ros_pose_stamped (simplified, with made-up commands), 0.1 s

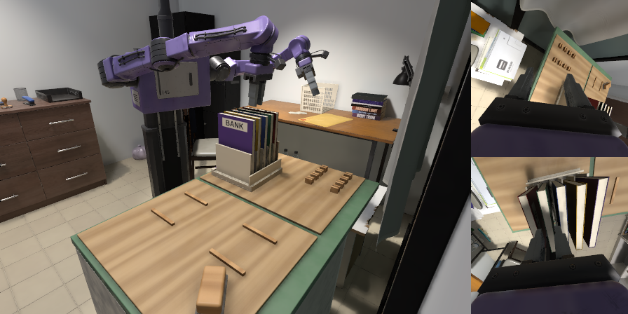R 550 98 271, -8 -2 -100, 24 -97 0, 23. L 531 428 283, 60 -11 -79, 42 -79 44, 60. Base. Camera 1206 -449 433, -75 53 -40, 58 82 0
right_pose: {position: {x: 0.5501, y: 0.0980, z: 0.2711}, orientation: {x: 0.992, y: 0.121, z: -0.042, w: 0.006}}
right_gripper: {position: 0.0227}
left_pose: {position: {x: 0.5312, y: 0.4278, z: 0.2826}, orientation: {x: 0.902, y: 0.283, z: 0.288, w: 0.152}}
left_gripper: {position: 0.0602}
base: {forward: 0.0000, left: 0.0000, turn_left: 0.000}

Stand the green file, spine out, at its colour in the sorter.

right_pose: {position: {x: 0.5454, y: 0.0946, z: 0.2734}, orientation: {x: 0.992, y: 0.121, z: -0.042, w: 0.006}}
right_gripper: {position: 0.0288}
left_pose: {position: {x: 0.5311, y: 0.4277, z: 0.2827}, orientation: {x: 0.902, y: 0.283, z: 0.288, w: 0.152}}
